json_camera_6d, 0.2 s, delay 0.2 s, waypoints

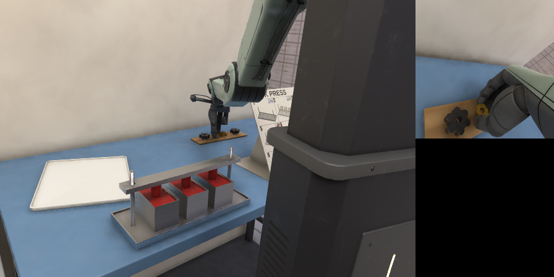R 31 -29 1336, -5 92 39, 17 -38 91, 21, tips 19 32 149, 31 72 150, 9 72 150, -13 48 74. Base. Camera 448, 6 -94 -33
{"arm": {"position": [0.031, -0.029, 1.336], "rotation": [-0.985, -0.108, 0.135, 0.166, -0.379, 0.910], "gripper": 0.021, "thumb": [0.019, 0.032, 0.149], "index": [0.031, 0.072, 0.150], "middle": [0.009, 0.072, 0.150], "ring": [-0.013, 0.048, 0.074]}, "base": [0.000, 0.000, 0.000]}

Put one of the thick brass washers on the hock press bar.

{"arm": {"position": [0.032, -0.038, 1.331], "rotation": [-0.985, -0.115, 0.132, 0.167, -0.384, 0.908], "gripper": 0.006, "thumb": [0.021, 0.044, 0.146], "index": [0.030, 0.065, 0.148], "middle": [0.008, 0.067, 0.148], "ring": [-0.013, 0.049, 0.072]}, "base": [0.000, 0.000, 0.001]}
